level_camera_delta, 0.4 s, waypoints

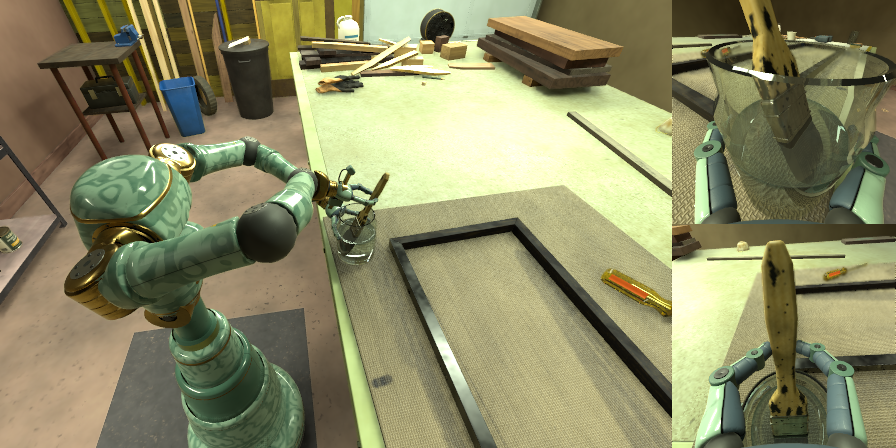R 76 467 614, 92 35 17, 18 0 -98, 14, tips 0 -13 95, 0 12 96. L 37 564 616, 68 17 -72, -73 0 -69, 83, tips 0 57 91, 0 -47 98. Camera 1663, -2 67 74, 100 2 0

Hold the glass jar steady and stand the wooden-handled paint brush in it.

R500518500500500500486t500528481i500462463 L500500500500500500495t500485506i500522504
